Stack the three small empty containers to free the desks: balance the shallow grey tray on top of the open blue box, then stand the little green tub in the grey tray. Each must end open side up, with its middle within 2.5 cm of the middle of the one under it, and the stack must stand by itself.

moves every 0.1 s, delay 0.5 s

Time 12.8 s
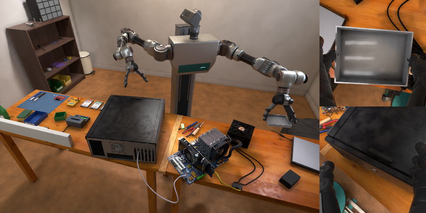C536 R462663545529567431409498459126t500425645i523574647m500574647r477574647e434620668 L670675461495590458401500513115t500568645i523418644m500435647r477418644e693647563

B494488488
B492483484
B489479481
B488475478
B487470474
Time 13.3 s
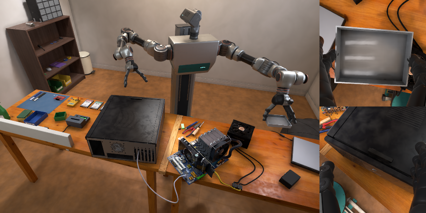C536 R461663545529567431409498459126t500425645i523574647m500574647r477574647e433620668 L669676461494591458401500513115t500568645i523418644m500435647r477418644e691647563

B485466471
B484462468
B483457465
B483452461
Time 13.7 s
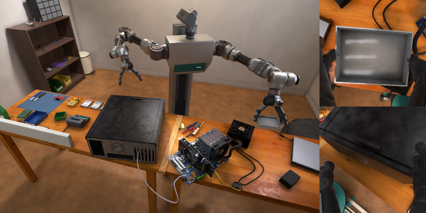C536 R449663552526567430407498464126t500425645i523574647m500574647r477574647e427620676 L654676458492591458402500518115t500568645i523418644m500435647r477418644e680647560

B483448459
B483445457
B485441455
B487437453
